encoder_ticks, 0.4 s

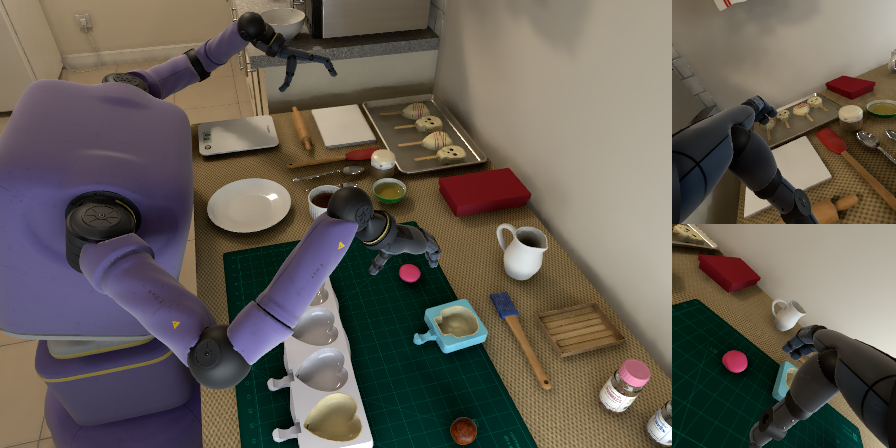R joints 91 58 -46 98 61 -84 31, 673 -368 115, 8 1 -100, 100 -1 7, 83, tips 17 -18 100, 26 93 106, 7 93 106. L joints 88 59 -38 117 67 -79 56, 620 260 169, 19 -37 -91, -98 -4 -18, 83, tips 17 31 91, 26 -113 92, 7 -113 92. Torso joints 104. Camera 409 -924 768, 17 72 -68, 97 -24 0
3085,2704,1527,3168,2737,1097,2404,83,17,-18,100,26,93,106,7,93,106,3048,2716,1614,3377,2816,1154,2689,83,17,31,91,26,-113,92,7,-113,92,104

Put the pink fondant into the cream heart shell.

3096,2576,1476,3068,2674,1090,2420,75,16,-7,106,26,83,106,7,83,106,3048,2717,1614,3377,2816,1154,2689,83,17,31,90,26,-113,92,7,-112,93,104
